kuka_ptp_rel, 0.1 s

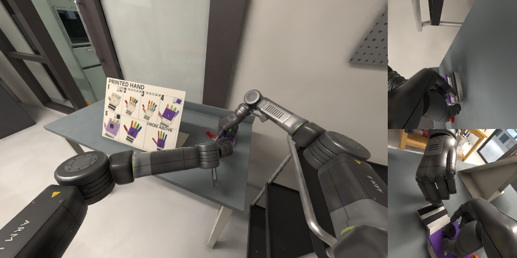R joints 87 48 -73 62 116 -86 -77, 560 -299 37, 0 1 -100, -1 100 1, 23, tips 14 21 124, 15 73 125, 6 43 74, -10 40 66, -21 39 59. L joints 86 -5 -92 85 31 -52 3, 510 -237 24, 72 -1 -69, 0 100 -1, 5, tips 15 -32 125, 15 -62 125, 6 -44 74, -10 -40 66, -21 -40 60. Torso joints 213. Base. Head -14 32. Camera 142 -24 471, 76 -20 -62, -24 -97 3

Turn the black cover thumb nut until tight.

R: PTP_REL {A1 0.12, A2 -0.31, A3 -0.07, A4 -0.45, A5 -0.13, A6 -0.35, A7 -0.29}
R: GRIP(15.5)
R: SET_thumb({thumb_x 0.0, thumb_y 1.5, thumb_z 0.0})
R: SET_index({index_x 0.0, index_y -1.3, index_z 0.0})
L: GRIP(5.8)
